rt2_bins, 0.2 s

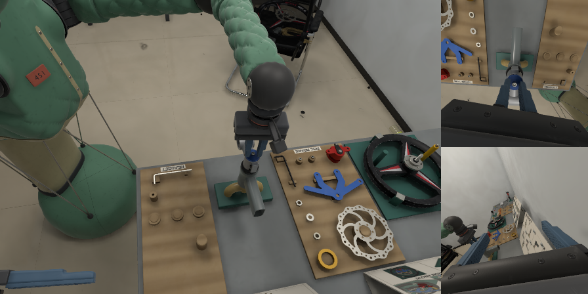R 699 -599 448, 91 34 -23, 30 -94 -16, 110. L 832 -164 225, 0 0 -100, -96 -26 0, 19. Base. Camera 816 -568 772, -10 58 -81, 97 23 5

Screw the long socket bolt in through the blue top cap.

0 128 128 128 128 128 128 0 128 128 128 128 127 213 212 128 128 128
